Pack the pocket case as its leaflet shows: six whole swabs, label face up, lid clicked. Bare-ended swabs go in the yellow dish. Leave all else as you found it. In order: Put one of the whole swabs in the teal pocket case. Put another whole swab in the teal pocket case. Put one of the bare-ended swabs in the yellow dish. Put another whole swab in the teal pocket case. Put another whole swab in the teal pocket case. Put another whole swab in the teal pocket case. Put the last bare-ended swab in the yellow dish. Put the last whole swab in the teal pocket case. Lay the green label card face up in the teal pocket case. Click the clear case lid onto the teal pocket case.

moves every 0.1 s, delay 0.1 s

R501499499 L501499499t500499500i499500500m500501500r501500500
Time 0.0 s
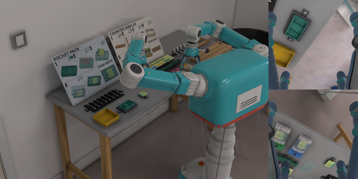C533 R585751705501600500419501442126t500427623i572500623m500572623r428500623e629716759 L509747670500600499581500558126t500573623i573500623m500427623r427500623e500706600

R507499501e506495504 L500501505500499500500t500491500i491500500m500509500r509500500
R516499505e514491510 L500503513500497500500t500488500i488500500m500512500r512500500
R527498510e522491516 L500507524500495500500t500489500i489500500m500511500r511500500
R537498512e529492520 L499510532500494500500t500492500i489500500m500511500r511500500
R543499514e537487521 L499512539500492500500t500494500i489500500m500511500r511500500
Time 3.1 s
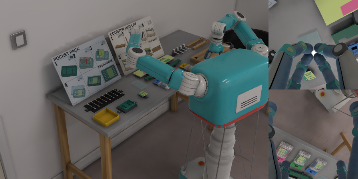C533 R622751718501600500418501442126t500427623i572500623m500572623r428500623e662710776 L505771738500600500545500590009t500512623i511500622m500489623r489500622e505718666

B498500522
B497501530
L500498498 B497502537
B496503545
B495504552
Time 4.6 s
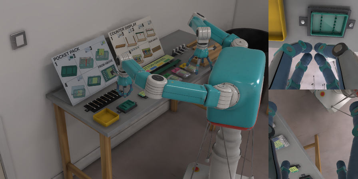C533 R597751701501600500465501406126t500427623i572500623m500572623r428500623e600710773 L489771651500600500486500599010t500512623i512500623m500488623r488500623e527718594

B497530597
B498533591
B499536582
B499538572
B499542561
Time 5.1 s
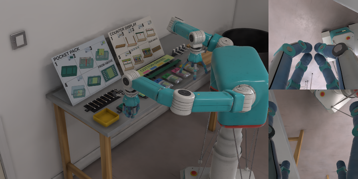C533 R586751686500600501498501400126t500427623i572500623m500572623r428500623e566710756 L500771605500600500454500589010t500512623i512500623m500488623r488500623e555718563

L500498502500501500500 B498544556
B498546552
L500499501 B498548549
B499550542
R500499500500501500500 B499553527
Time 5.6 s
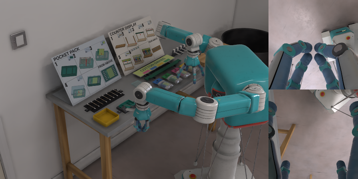C533 R580751675500600501521501402126t500427623i572500623m500572623r428500623e542710735 L515771576500600500436500577010t500512623i512500623m500488623r488500623e581718547

L500499501 B499554512
B499555511
R503498500 B499555512
L501499498 B501556501
B505556487
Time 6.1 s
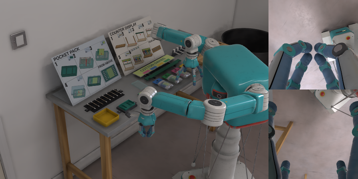C533 R579751672500600501524501403126t500427623i572500623m500572623r428500623e539710732 L518771571500600500433500574010t500512623i512500623m500488623r488500623e585718545

R500499501 L499499501 B511557463
B517556443
L499498502 B522554428
R501499501 L499498502 B526552418
B530549408
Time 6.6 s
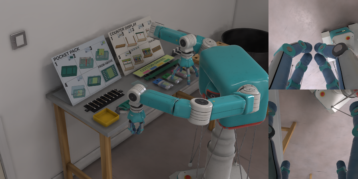C533 R572751675500600501517501401126t500427623i572500623m500572623r428500623e536710735 L502771579500600500439500579010t500512623i512500623m500488623r488500623e571718546

R500499501 B533546402
R500499501 L500499501500501500500 B535542398
B537538397
B539534395
B539531396
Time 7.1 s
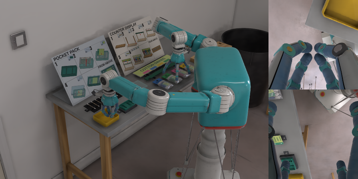C533 R561751688500600501490501400126t500427623i572500623m500572623r428500623e542710755 L469771614500600500463500593010t500512623i512500623m500488623r488500623e528718563

B537527400
B535524407
B532520414
R500499501 B529518421
B525516431
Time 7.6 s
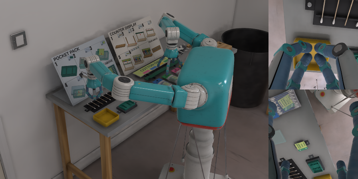C533 R554751702501600500466501406126t500427623i572500623m500572623r428500623e553710771 L447771653500600500487500599010t500512623i512500623m500488623r488500623e490718590

B519514443
L502497498 B514513454
hold
L501498498500499500500
R501498498 L502498497
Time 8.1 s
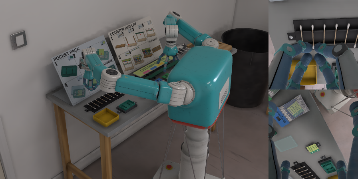C533 R555751708501600500454501411126t500427623i572500623m500572623r428500623e563710778 L442771673500600500499500600010t500512623i512500623m500488623r488500623e475718607

hold
hold
hold
L501499500
hold
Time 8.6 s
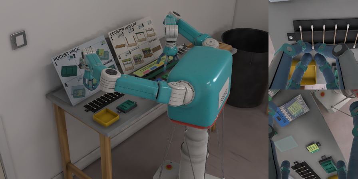C533 R554751708501600500454501411126t500427623i572500623m500572623r428500623e563710778 L442771672500600500499500600010t500512623i512500623m500488623r488500623e474718608

hold
L500500499 B500500500
L500508494
L501517487500499500500
L498528483500498500500
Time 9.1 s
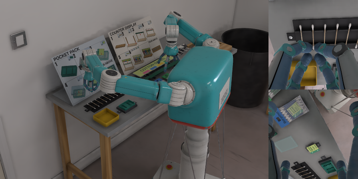C533 R555751708501600500454501411126t500427623i572500623m500572623r428500623e564710778 L442775670500600500498500600010t500512623i512500623m500488623r488500623e474720605

L497532480500498500500
L499526482
L500517487501499500500
L500509494
hold
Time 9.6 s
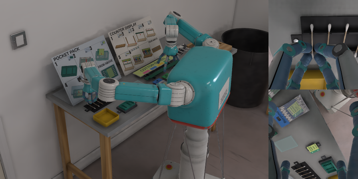C533 R554751708501600500454501411126t500427623i572500623m500572623r428500623e564710778 L441788663500600500496500600010t500512623i512500623m500488623r488500623e473726598

hold
hold
hold
hold
L502497500
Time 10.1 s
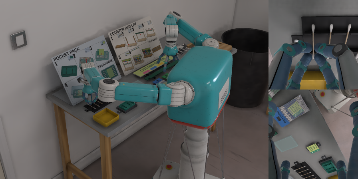C533 R554751708501600500454501411126t500427623i572500623m500572623r428500623e564710778 L441788663500600500496500600010t500512623i512500623m500488623r488500623e473726598

hold
L501497499
hold
hold
L501503501
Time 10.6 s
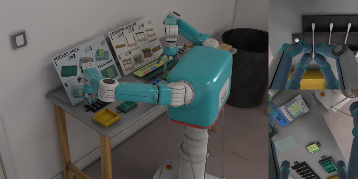C533 R554751708501600500454501411126t500427623i572500623m500572623r428500623e563710778 L441788662500600500496500600010t500512623i512500623m500488623r488500623e473725598

L501508501
L500513501
L500514500
L501513500
L501510500
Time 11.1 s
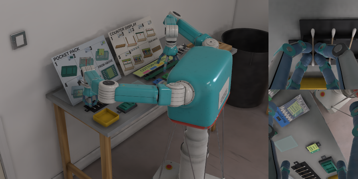C533 R554751708501600500454501411126t500427623i572500623m500572623r428500623e563710778 L441794663501600500496500600010t500512623i512500623m500488623r488500623e472729599

L500505500
hold
L501501500
Li503500501
Li504500502
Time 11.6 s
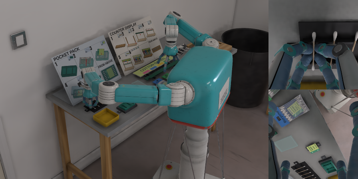C533 R554751708501600500454501411126t500427623i572500623m500572623r428500623e563710778 L441795663500600500495500600010t500512623i510500622m500489623r489500623e472730599

hold
L501499500500501500500i505500503r499500501
L501498500
Lm500498501
Li505500502
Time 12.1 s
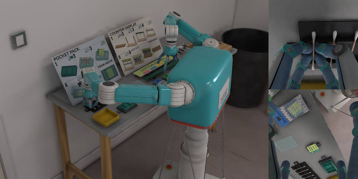C533 R554751708501600500454501411126t500427623i572500623m500572623r428500623e563710778 L441795663500600500496500600010t500512623i510500623m500489623r489500623e472729599

Li505500502
hold
Li506500502r498500500
Lt500498500i501500501m500502500r502500500
Lt500498499i498500499m500503499r503500499
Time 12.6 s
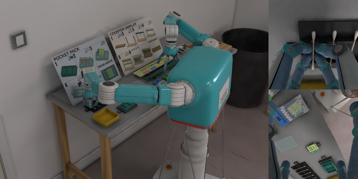C533 R554751708501600500454501411126t500427623i572500623m500572623r428500623e563710778 L441795663500600500496500600010t500511623i511500623m500488623r489500623e472729599

hold
Li497500499m500503499r503500499
hold
hold
L501492499t500499500m500501499
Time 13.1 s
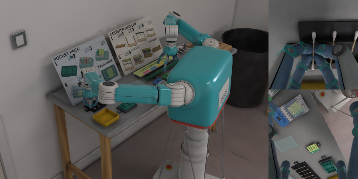C533 R554751708501600500454501411126t500427623i572500623m500572623r428500623e563710778 L441795663500600500496500600007t500510622i509500623m500491623r490500623e472729599

L502485499500501500500
L507480500500506500500
L515480500500512500500
L527485500500522501500
L538491501500532501500
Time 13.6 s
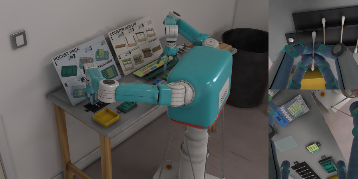C533 R554751708501600500454501411126t500427623i572500623m500572623r428500623e563710778 L445788663500600500510500600007t500510623i509500623m500490623r491500623e473726597

L547495501500540500500
L552496501499545500500
L554497501499546500500e501495497
L555496501500546500500e501494500
L553496501500544499500e500497503
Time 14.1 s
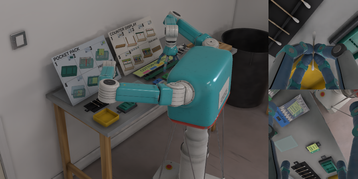C533 R554751708501600500454501411126t500427623i572500623m500572623r428500623e563710778 L472786664499600500578501563007t500510623i509500623m500490623r491500623e473723592

L547497501500540499500e500498507
L538497501500533500500e499499506
L528497500500524500500e500500508
L515498500500513500500
Lm500501500
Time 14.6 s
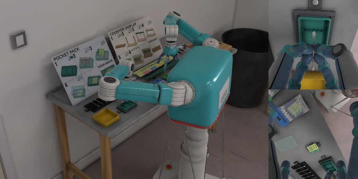C533 R555751708501600500454501411126t500427623i572500623m500572623r428500623e563710778 L492785665499600500600501506007t500510623i509500623m500490623r491500623e473721595

L501498500500500499500
hold
hold
L500503500
L501508500
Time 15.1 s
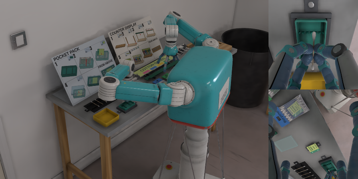C533 R554751708501600500454501411126t500427623i572500623m500572623r428500623e563710778 L492785665500600500600500505007t500510623i509500623m500490623r491500623e473722596

L501511500500499500500
L501513500
L501512500500499500500
L501509500
L501504500500499501500
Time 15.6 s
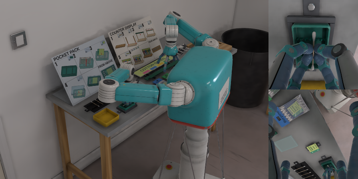C533 R554751708501600500454501411126t500427623i572500623m500572623r428500623e563710778 L493792665501600500600499506007t500510623i509500623m500490623r491500623e473726596

Lr501500499
Li499500500m500501500r501500500
Lt500501500i501500500m500499500r499500500
Lt500503500i502500500m500498500r498500500
Li503500500m500497500r497500500
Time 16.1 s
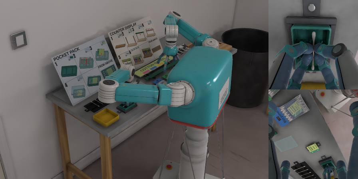C533 R554751708501600500454501411126t500427623i572500623m500572623r428500623e563710778 L493792665500600500600500507009t500511623i510500623m500489623r490500623e473726597

hold
Li503500500m500498500r498500500
Lr498500500
hold
hold
L501492500
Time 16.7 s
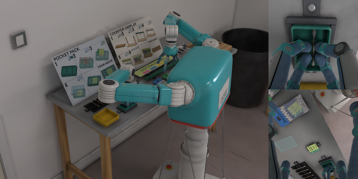C533 R554751708501600500454501411126t500427623i572500623m500572623r428500623e563710778 L493792665500600500600500507013t500513623i513500623m500487623r487500623e473726597

L500485500500499500500
L495480500500494500500
L487481501500488500500
L476488502500478500500t500499500i498500499m500503499r503500499
L466496502500468500500i498500500m500501500r502500500
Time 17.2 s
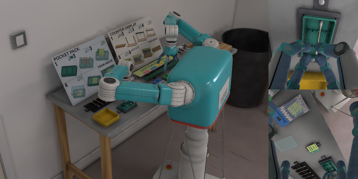C533 R554751708501600500454501411126t500427623i572500623m500572623r428500623e563710778 L489785665500600500598500520013t500513623i514500623m500487623r486500623e473722596

L458501502500460499500i498500499m500502499r502500499
L453502503500455500500i498500499m500502499r502500499e500500501
L451503504500453500500
L452502504500454500500t500499500i499500500
L455503503500456500500
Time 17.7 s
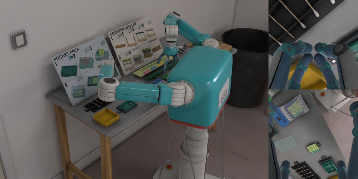C533 R554751708501600500454501411126t500427623i572500623m500572623r428500623e563710778 L464786667501600500554500584010t500512623i511500622m500489622r489500622e473723596

L459502502500460501500
L468501502500469501500
L477500501500477501500t500501500i501500501m500498501r499500501
L488499501500488501500
L496499500
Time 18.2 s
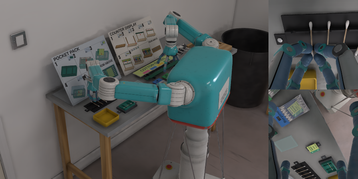C533 R554751708501600500454501411126t500427623i572500623m500572623r428500623e563710778 L446788668500600500496500600010t500512623i511500623m500489622r489500623e473726602

hold
L501498500501500500500
L501498500
L501499499500500500500
L501503500
L501507500
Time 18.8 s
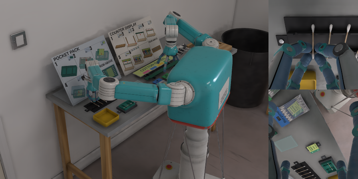C533 R554751708501600500454501411126t500427623i572500623m500572623r428500623e563710778 L446788668500600500495500600011t500512623i512500623m500488623r488500623e473726602

L501511500
L501513500
L501512500
L500509500t500497500i497500500m500503500r503500500
L500504500t500499500i497500499m500502499r502500499
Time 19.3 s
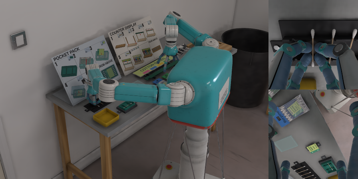C533 R554751708501600500454501411126t500427623i572500623m500572623r428500623e563710778 L446794668500600500495500600011t500512623i512500623m500488623r488500623e472729602

Lm500502499r502500499
Lt500499499i498500499m500502499r502500499
Lt500499500
hold
hold
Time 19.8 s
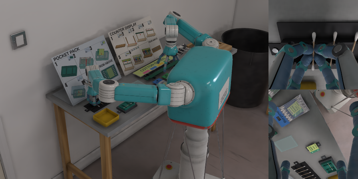C533 R554751708501600500454501411126t500427623i572500623m500572623r428500623e563710778 L446795669500600500495500600007t500511622i509500622m500490622r490500622e472730602

hold
hold
Li499500500
hold
hold
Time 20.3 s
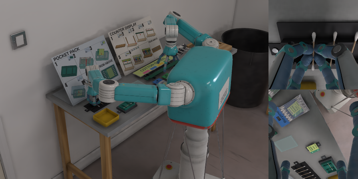C533 R554751708501600500454501411126t500427623i572500623m500572623r428500623e563710778 L446795669500600500495500600007t500511623i509500622m500490622r490500622e472730602

L501492500
L502485500500501500500
L507480499500506500500t500499499
L514480498500513500500
L524485498500523500500i498500499
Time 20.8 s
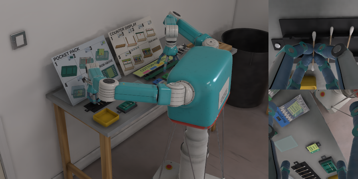C533 R554751708501600500454501411126t500427623i572500623m500572623r428500623e563710778 L447791668500600500499500600007t500511623i509500623m500490622r490500622e472727602

L533492498500532500500
L541495497500539500500e500493489
L545496496500544500500e501494490
L548496497500547500500e501496493
L548497497500547500500e501496497
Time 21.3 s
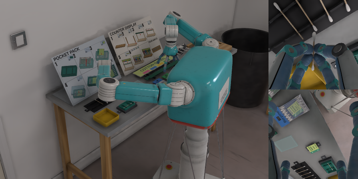C533 R554751708501600500454501411126t500427623i572500623m500572623r428500623e563710778 L465786667500600500558500581007t500510622i509500623m500490622r490500622e473723596

L545496497500544500500e500499499
L541496497500540500500e500499501
L534497497500533500500
L526499498500525500500
L514499499500514500500
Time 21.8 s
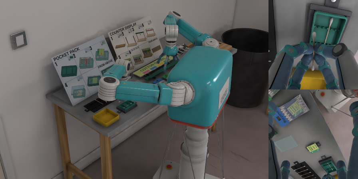C533 R554751708501600500454501411126t500427623i572500623m500572623r428500623e563710778 L488785666500600500599500517007t500510622i509500623m500490622r490500622e473722596

L505498499
L501498500500500499500
hold
hold
hold
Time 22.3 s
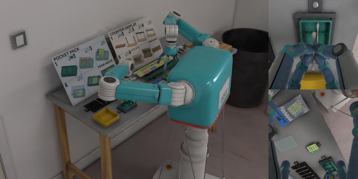C533 R554751708501600500454501411126t500427623i572500623m500572623r428500623e563710778 L491785666500600500600500504007t500510622i509500623m500490622r490500622e473722596

L501503500
L501507500500499500500
L501510500
L501512500500499501500
L501511500500499501500
